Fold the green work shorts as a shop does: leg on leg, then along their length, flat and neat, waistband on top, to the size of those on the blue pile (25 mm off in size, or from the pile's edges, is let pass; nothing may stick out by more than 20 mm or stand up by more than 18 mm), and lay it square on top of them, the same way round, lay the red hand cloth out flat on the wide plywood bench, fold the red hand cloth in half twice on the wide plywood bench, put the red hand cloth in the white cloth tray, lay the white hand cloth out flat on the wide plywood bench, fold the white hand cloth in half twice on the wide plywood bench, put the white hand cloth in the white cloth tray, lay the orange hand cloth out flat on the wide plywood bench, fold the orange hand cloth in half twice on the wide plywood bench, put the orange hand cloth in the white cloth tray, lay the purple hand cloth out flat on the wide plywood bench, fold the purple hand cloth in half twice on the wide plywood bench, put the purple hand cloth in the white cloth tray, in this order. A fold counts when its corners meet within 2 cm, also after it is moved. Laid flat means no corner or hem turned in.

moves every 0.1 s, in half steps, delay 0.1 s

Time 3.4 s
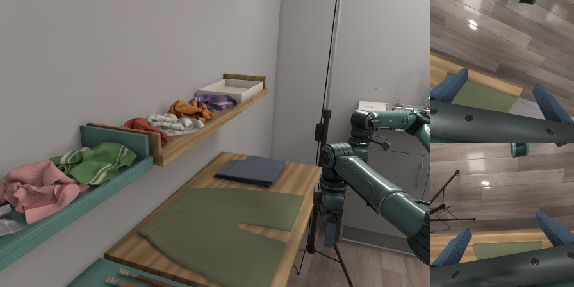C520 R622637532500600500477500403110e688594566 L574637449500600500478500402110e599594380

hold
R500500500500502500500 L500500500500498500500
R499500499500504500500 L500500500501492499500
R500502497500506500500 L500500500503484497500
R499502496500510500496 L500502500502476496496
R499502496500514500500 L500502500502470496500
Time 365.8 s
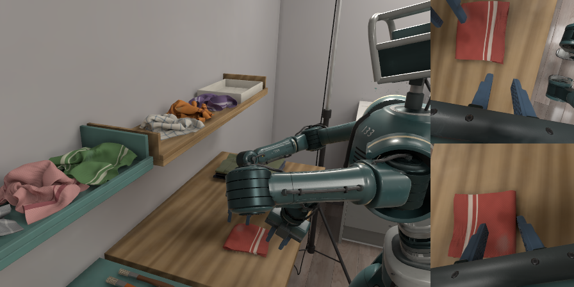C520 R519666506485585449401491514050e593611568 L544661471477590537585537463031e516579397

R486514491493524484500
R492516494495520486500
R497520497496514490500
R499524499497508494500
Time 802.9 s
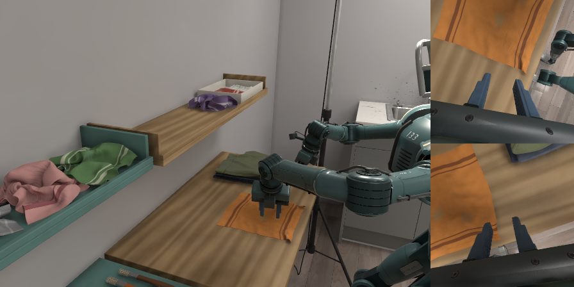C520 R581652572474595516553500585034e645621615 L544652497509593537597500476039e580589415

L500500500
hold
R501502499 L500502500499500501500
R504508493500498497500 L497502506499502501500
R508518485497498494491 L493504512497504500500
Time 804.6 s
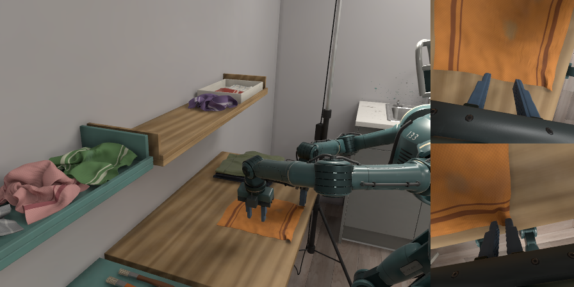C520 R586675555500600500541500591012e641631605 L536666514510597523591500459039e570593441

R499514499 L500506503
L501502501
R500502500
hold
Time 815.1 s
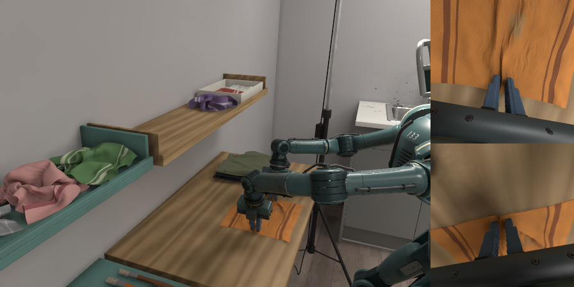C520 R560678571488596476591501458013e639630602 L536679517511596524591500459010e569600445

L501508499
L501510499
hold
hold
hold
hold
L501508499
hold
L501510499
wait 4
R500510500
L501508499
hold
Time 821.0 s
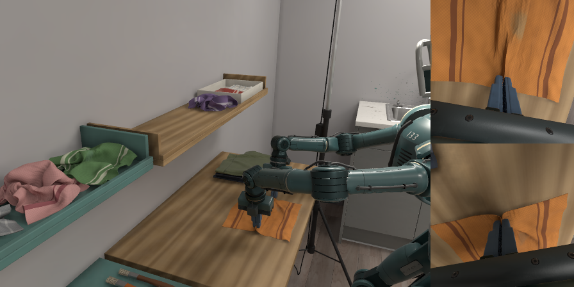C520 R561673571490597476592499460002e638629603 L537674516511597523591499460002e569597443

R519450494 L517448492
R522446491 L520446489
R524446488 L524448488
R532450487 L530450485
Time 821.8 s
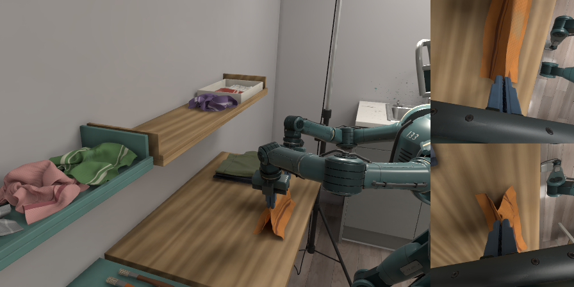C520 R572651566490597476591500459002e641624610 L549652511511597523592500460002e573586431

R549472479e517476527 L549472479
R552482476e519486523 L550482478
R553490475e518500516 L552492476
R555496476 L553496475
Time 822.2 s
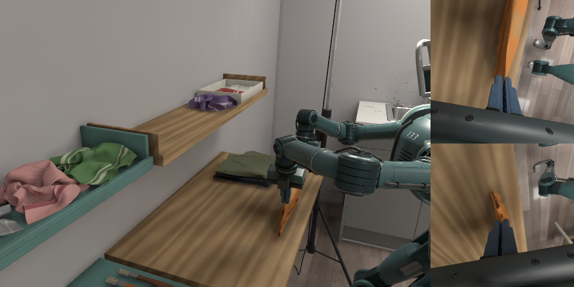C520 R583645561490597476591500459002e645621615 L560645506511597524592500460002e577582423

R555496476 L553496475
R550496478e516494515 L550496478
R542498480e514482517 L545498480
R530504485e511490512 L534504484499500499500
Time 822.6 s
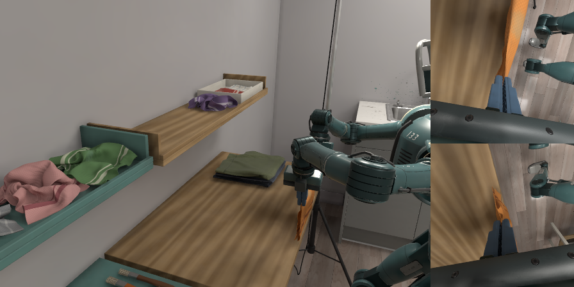C520 R595644556490597476591500459002e649621618 L571644501511597524592500460002e581582415

R522510491499498496500 L527510488497500497500
R516520493497498494500 L522520491497498494500
R511528495497496494500 L517530492497496494500
R507532496497496494500 L511532495497496494500
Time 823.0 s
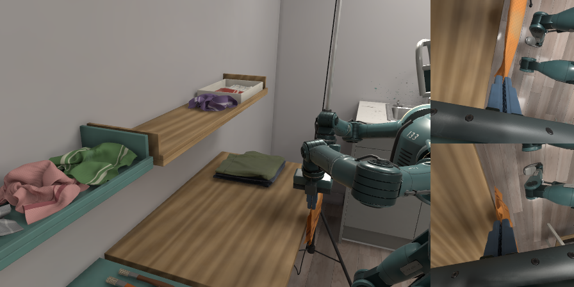C520 R601646553492597475592497460002e651621619 L578646498513597522592497460002e582583412

R501532499497496494500 L506530497497498494500
R493530504497496494500 L499530501499496493500
R487528507497496494500 L494530503499494493500
R480528508497494494500 L490528504497494494500
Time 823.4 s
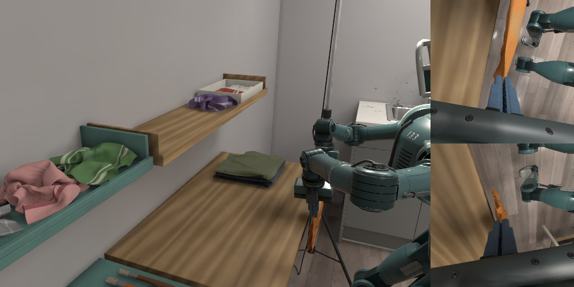C520 R601653553498596473593492463002e652624618 L579653497516596521593492463002e581586413

R476528509497494494500 L487526504497496494500
R474526510499494496500 L484524507497496494500
R473522512499494496500 L483524508497494494500
R468520513499494496500 L481520509499492496500
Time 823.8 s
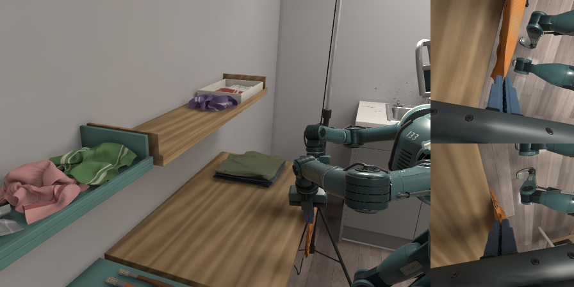C520 R596659555503596471594487468002e651626616 L577659498520596520593487467002e579588416

R464520514499494496500 L478520509500492497500
R461518514500494497500 L474518510499494499500e491500517
R461518514500494497500 L473518512497494497500e488502525
R463518516500494497500 L474516513500494497500e489504524
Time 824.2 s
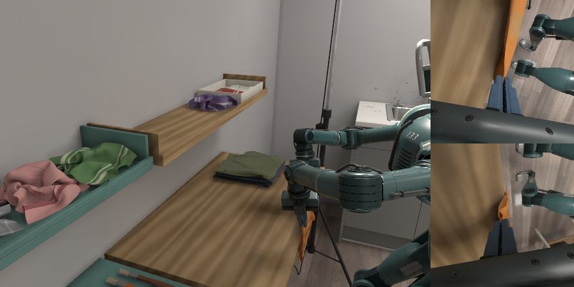C520 R588663558508595471595484472002e647626613 L572664500522595520595484472002e577589420

R464518514499494499500 L476518512500494497500
R463518513499494499500 L473518512499494499500
R464518514500496500500 L473518512500496500500
R464520514501496501500 L473520512500496500500
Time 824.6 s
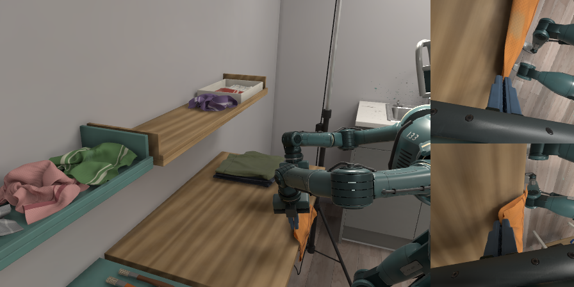C520 R580667561511595470595482477002e641626609 L566668503523595520596482477002e575591425

R466518513501496501500 L473518512500496500500
R468518513500496500500 L476518512501496501500
R470518512 L477516511501496501500
R473516509500498500500 L478514509
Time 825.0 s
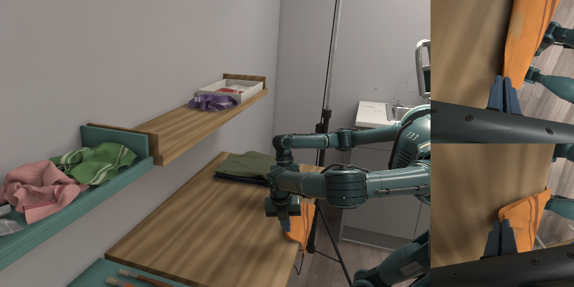C520 R572672565512595471596482480002e637625604 L560672506522595521596482479002e573593429

R476512509 L480514508500498500500
R480512508501498501500 L481512509
R483512508 L483512508500498500500
R483510508500498500500 L486510505
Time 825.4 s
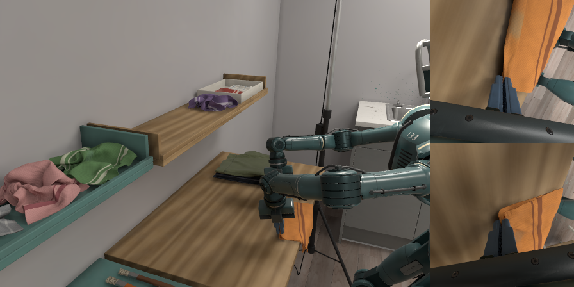C520 R567675566512595471596482481002e633624600 L555675508522595522596482481002e572595432

R486508505 L489508505
R491506503 L491506505
R494504503 L494504503
hold
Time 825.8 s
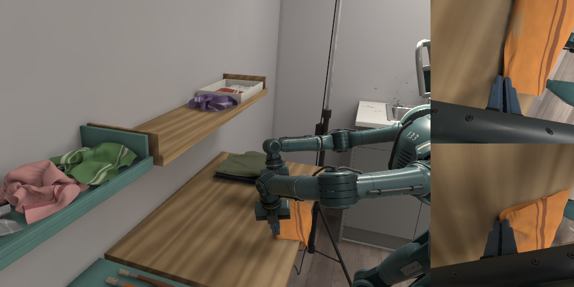C520 R564677568512595471597482482002e631623597 L553677509522595522597482481002e571597435

hold
hold
hold
hold
hold
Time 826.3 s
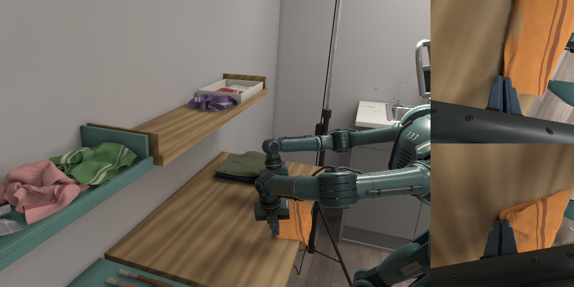C520 R564677568512595471597482482002e631623596 L552677509522595522597482481003e571597435

R499500501 L496500501
R499498501500502500500 L493498504500502500500
R497498503500504500500 L490498507500504500500
R496498504500504500500 L487498507500504500500
R496498504499506501500 L486498505501506501500
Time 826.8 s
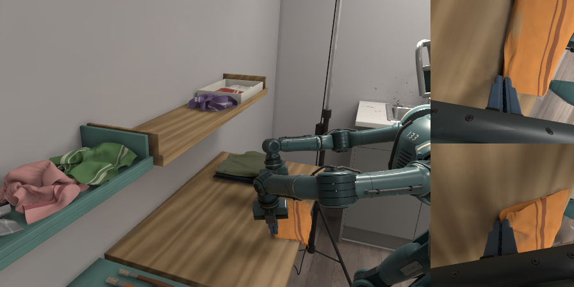C520 R563676568512595471596482480002e631623597 L551677510522595522596482480002e571597436

R497498503499506501500 L486498505501506501500
R500498503500504500500 L489498505
R499498501 L490498504499502501500
R499500501500502500500 L494498503
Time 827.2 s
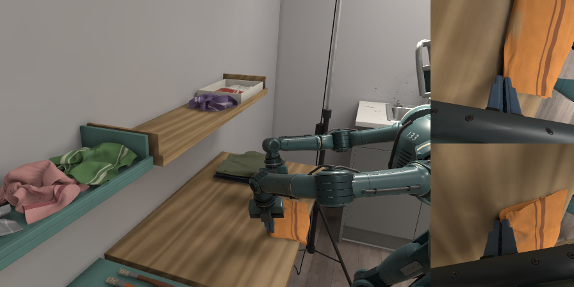C520 R563676569510595470596482476002e631623597 L548676511523595521596483477002e570598438

R500500500 L499500501500502500500
L500500500
hold
hold
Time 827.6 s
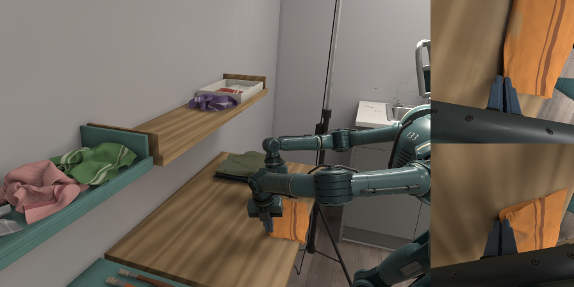C520 R562676569510595470595483475002e631623597 L547676511523595521595483475002e570598439

hold
hold
R501500499
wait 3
R500500500500500500510
R499498501500500500513
R497494500
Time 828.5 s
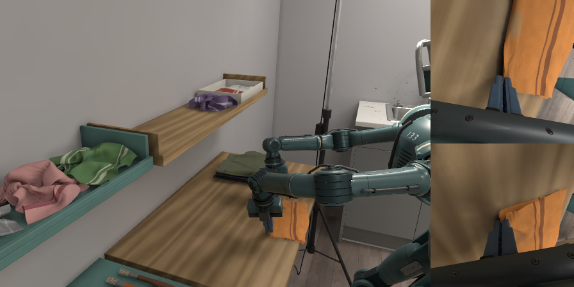C520 R563676569510595470595483475002e631623597 L547676511523595521595483475002e570598439

R497490500500500500516
R497484500
R499476501500500500517
R500460497
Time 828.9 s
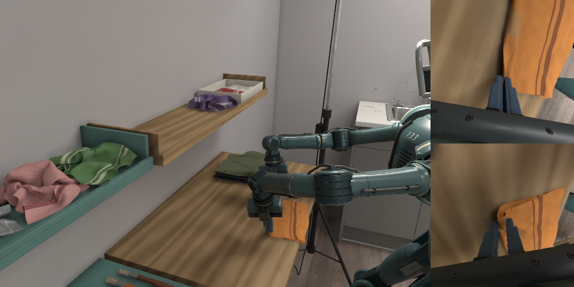C520 R562673569510595470595482475019e631622597 L547676511523595521595483475002e570598439

R504448493501498501500e500474514
R509450492504494502500
R510462493507490504503
R509476492512482507500
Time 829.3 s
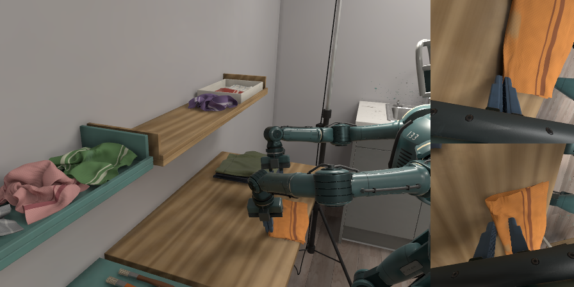C520 R563663568509596473596484478025e631618600 L547676511523595521595483475002e570598439

R509484492518474510500
R510488490518472510500
R510488490518472510500
R510488490519470512500
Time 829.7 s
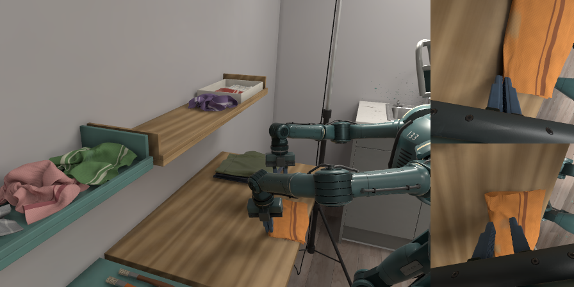C520 R566659566506599487600494495025e631615601 L547676511523595521595483475002e570598439

R512490489519472512503
R512492486519472512500
R512492486521472511500
R510492488521472511500
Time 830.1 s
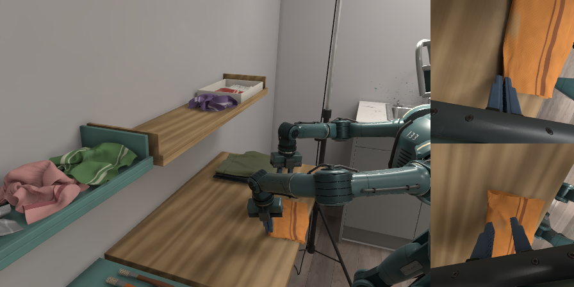C520 R568657563498600503599502517028e631613602 L547676511523595521595483475002e570598439

R512492486519472512500
R512494486519472512500
R512494486519470512503
R510496485518472510500
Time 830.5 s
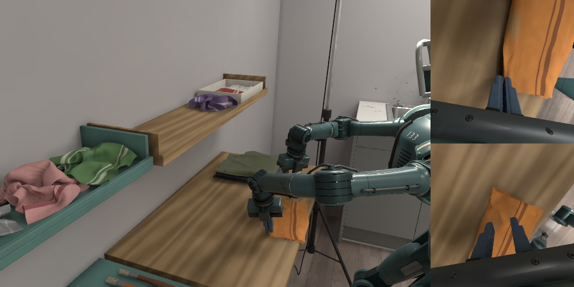C520 R571656560487598517592506539028e631611603 L547676511523595521595483475002e570598439

R510496485518472510500
R510498485517470512500
R510498485515470513500
R510498485514470515500
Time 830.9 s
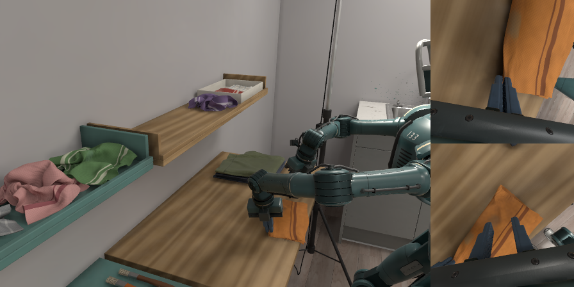C520 R573655557473593525580507560031e631610603 L547676511523595521595483475002e570598439

R509498483511470515500
R509498483511468515500
R509498483511468515503
R510500482509468516500
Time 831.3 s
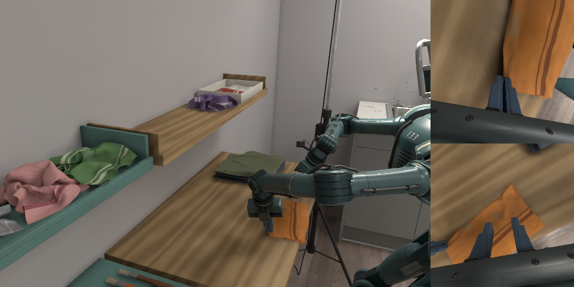C520 R575654553457587525562509578031e633609606 L547676511523595521595483475002e570598439

R510500482509468516500
R512500483509470513500
R512502481509470513500
R511502479509468516500
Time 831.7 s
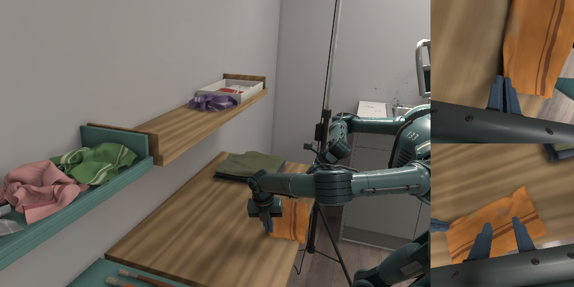C520 R578654549442579519541508591034e635608609 L547676511523595521595483475002e570598439

R512500481509468516500
R512500481511468515503
R512502478511468515500
R511502476509468516500
